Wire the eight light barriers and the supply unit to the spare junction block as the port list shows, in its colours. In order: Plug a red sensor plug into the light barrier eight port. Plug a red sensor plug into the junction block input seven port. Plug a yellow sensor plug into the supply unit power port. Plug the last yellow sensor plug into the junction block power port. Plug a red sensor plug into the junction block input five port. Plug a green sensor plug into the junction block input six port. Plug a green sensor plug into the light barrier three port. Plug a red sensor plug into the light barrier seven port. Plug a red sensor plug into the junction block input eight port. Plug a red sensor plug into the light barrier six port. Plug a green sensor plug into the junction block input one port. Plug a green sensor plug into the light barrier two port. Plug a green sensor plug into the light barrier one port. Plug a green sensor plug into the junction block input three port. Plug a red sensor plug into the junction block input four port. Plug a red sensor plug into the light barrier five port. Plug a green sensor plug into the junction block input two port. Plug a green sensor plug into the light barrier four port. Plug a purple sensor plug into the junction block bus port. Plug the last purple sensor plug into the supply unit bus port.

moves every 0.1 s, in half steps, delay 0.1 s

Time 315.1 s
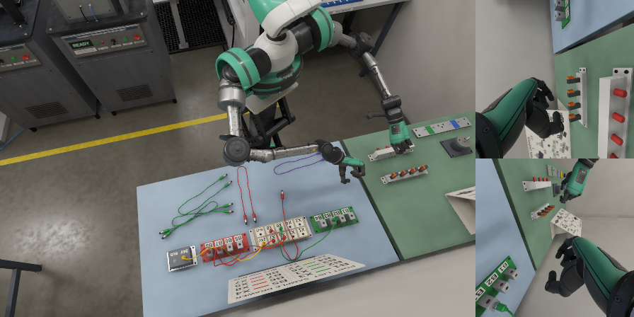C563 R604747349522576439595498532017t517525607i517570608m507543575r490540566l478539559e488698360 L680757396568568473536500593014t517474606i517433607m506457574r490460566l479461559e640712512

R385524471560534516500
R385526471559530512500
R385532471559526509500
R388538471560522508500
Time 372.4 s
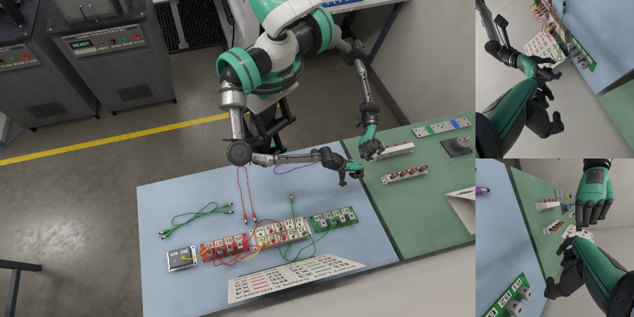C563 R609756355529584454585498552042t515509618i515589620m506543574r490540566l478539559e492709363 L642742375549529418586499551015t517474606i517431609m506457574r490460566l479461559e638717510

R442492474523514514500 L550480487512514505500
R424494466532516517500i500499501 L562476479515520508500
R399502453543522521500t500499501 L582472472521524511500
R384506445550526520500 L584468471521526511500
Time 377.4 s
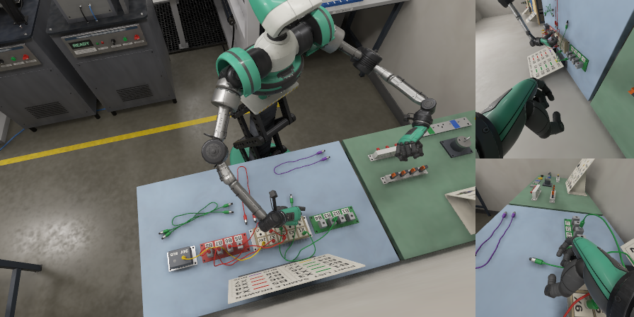C563 R548780336501587550600499499026t516518606i516576608m506543575r490540566l479539559e471711367 L667733367522550417597499526015t517474606i517432608m506457574r490460566l479461559e640710484

R518542551500496500500
R521546554500496500500
R517546549500496500500
R511544533
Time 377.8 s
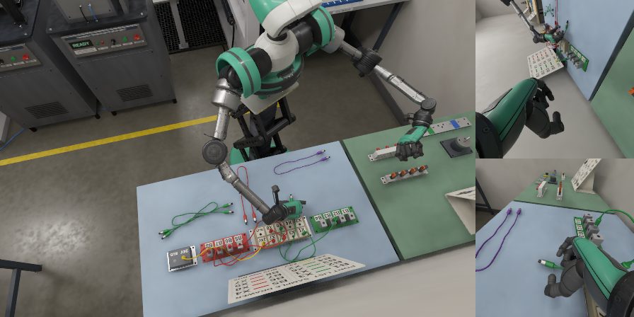C563 R552789346499587550600499503026t516518606i516576608m506543575r490540566l479539559e471715369 L667733367522550417597499526015t517474606i517432608m506457574r490460566l479461559e640710484

R505540517
R503530506
R501520501
R500510500
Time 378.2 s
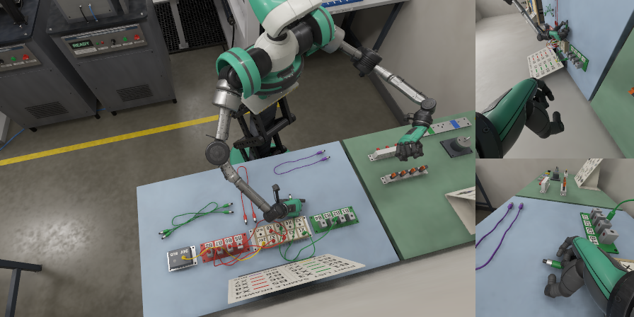C563 R553795348500587550600499503026t516518606i516576608m506543573r490540566l479539559e473718370 L667733367522550417597499526015t517474606i517432608m506457574r490460566l479461559e640709484

Rl500499501
Rt500505500i500495500
R499506501
Ri501495500
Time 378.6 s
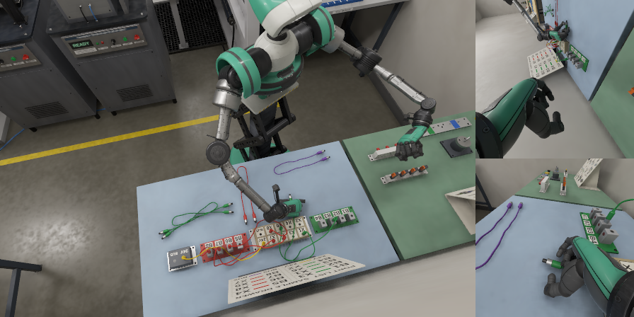C563 R553795348499587549600499503021t517521606i517572608m506543573r490540566l479539560e473718370 L667733368522550417597499526015t517474606i517432608m506457574r490460566l479461559e640710484

Ri501495500
Ri501495500
Rt499500500i500495500
Rt499496500i500495500
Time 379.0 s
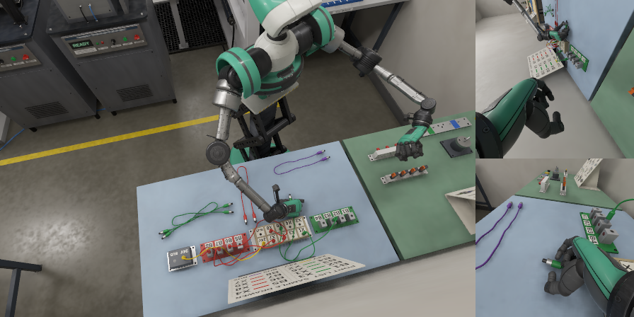C563 R553795348499587549600499503017t517523606i518566608m506543573r490540566l479539560e473718370 L667733368522550417597499526015t517474606i517432608m506457574r490460566l479461559e640710484

Ri500495500
Ri501495500
Ri501495500
Ri501495500
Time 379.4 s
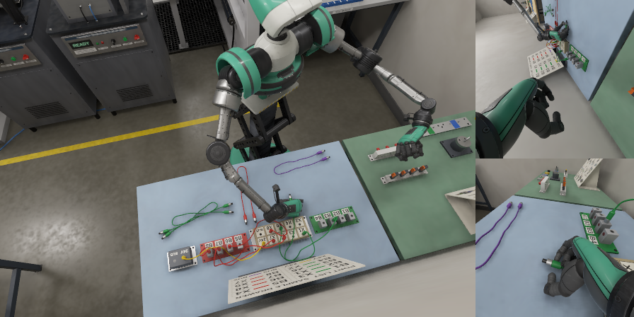C563 R553795348500587549600499503016t517520606i518560608m506543573r490540566l479539560e474718370 L667733368522550417597499526015t517474606i517432608m506457574r490460566l479461559e640710484

Ri500495500
Rt499501500i500498499l500501499
Rt500507499i501494496m500500499r500500498l500501498
Rt500512497i502490493m500500497r500500497l500500497
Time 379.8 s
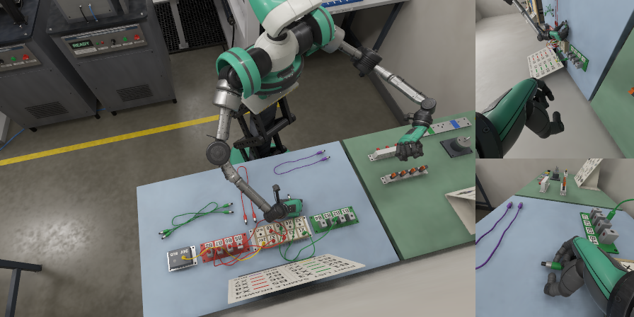C563 R553795348499587550600499503013t517522606i519557607m506543573r490540566l479539559e474718370 L667733368522550417597499526015t517474606i517432608m506457574r490460566l479461559e640710484

Rt500513497i502488493m500500497r500500497l501500497
Rt500511497i502490496m500500497r500500497
Rt500510497i501489496m500500497r500500497l501501498
Rt500510496i500487494m500500497r500500497l500500498
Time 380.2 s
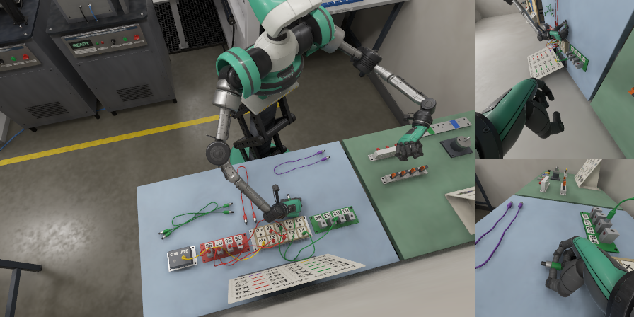C563 R553795348499587550600499503003t519531606i520554607m506543569r490540562l479540556e473718370 L667733368522550417597499526015t517474606i517432608m506457574r490460566l479461559e640709484

Rt500510495i502484492m500500497r500500497l500500498
Rt500510494m500500497r500500497l500500498
Rt500511494i503482490m500500497l500501498
hold
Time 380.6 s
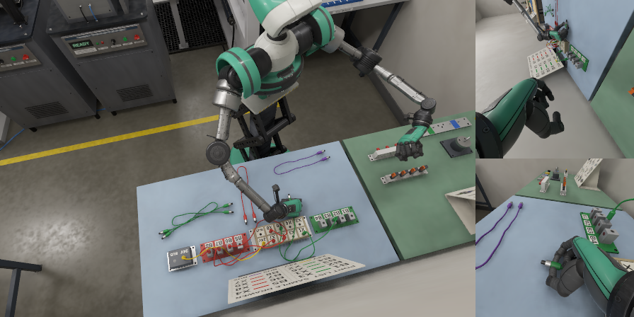C563 R553795348500587550600499503002t519532607i519555609m506543565r490540559l479540553e473718370 L667733368523550417597499526015t517474606i517432608m506457574r490460566l479461559e640709484

R499504501i503482489m500501498r500501498l500501498
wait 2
Rt499512493m500501500r499501499l500501499
R499504501
hold
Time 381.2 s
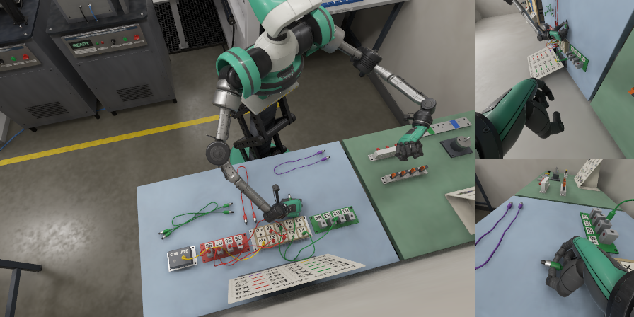C563 R553795348500587550600499503003t520532607i519555609m506545563r490541556l478542551e473718370 L667733368522550417597499526015t517474606i517432608m506457574r490460566l479461559e640710484

Rr500502500
R499502501
R499498501
R499490501e495490494
R499480501t499510494i503483490r500500499e491484492
R500464500t499506496i502487493m500500499
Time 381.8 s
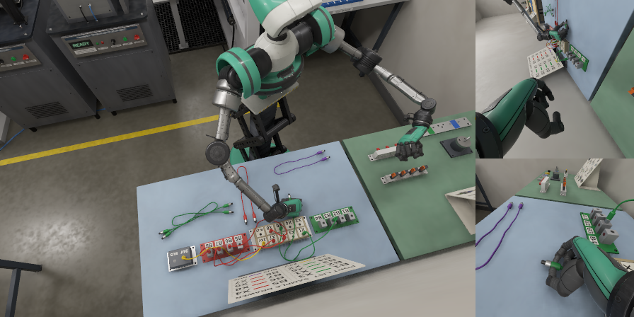C563 R553794348499587550600499503003t519532607i519555610m506545563r490543556l478542550e472717370 L667733367522550417597499526015t517474606i517432608m506457574r490460566l479461559e640710484

R499452501t499504496i502488493
R500450500
R499462499
R499476501
